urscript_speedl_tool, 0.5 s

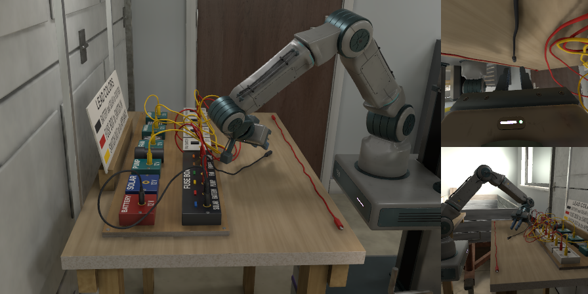R 124 433 1149, 45 57 68, -84 2 54, 22. Base. Camera 1266, 1 36 93, 100 -3 0

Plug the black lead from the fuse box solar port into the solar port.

speedl(in_tool([-0.010, 0.000, 0.080, 0.00, 0.00, 0.00]), a=5)
rq_move(204)
set_base([0.000, 0.000, 0.000])
